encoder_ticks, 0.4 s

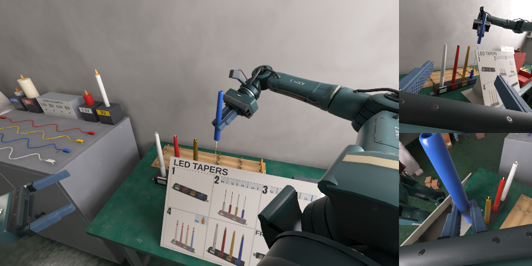R joints 110 87 -108 88 -34 85 -84, 405 -384 341, 9 82 -57, 99 -11 0, 17. L joints 80 37 -111 74 23 61 -129, 511 41 260, -5 -100 7, -100 5 -5, 110. Torso joints 417. Base. Head -39 34. Camera 98 -56 613, 64 -52 -56, -63 -78 0
3295,3036,824,3045,1658,3018,1089,17,2957,2464,780,2889,2306,2743,581,110,417,0,0,2048,1602,2439

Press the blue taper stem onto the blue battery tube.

3245,3029,802,3042,1663,2981,1031,0,2957,2464,780,2890,2306,2743,581,110,417,0,0,2048,1602,2439
